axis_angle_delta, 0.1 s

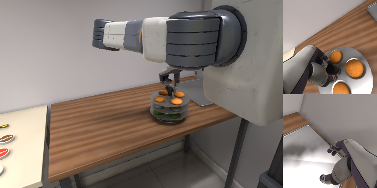R 590 -328 154, 0 0 -100, 17 -99 0, 66, tips 15 6 124, 24 87 126, 6 87 125, -10 40 66, -21 39 59. L 432 9 156, -1 0 -100, -97 -24 1, 17, tips 15 -24 125, 15 -69 126, 7 -43 74, -10 -40 66, -22 -39 59. Base. Camera -208 463 484, 83 -38 -42, -43 -90 -3

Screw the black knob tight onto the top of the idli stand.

right position: 0.0 0.1 0.0; gripper: 6.6; thumb: 0.0 0.0 0.0; index: 0.0 0.0 0.0; middle: 0.0 0.1 0.0; ring: 0.0 0.0 0.0; little: 0.0 0.0 -0.1
left position: -0.1 0.1 -0.5; rotation: 0.00 0.00 -1.00 22.6; gripper: 0.0; thumb: 0.2 -2.5 -0.9; index: 0.4 2.7 -1.1; middle: 0.0 0.0 -0.2; ring: 0.0 0.0 -0.2; little: 0.1 0.0 -0.3
base: 0.0 0.0 0.0
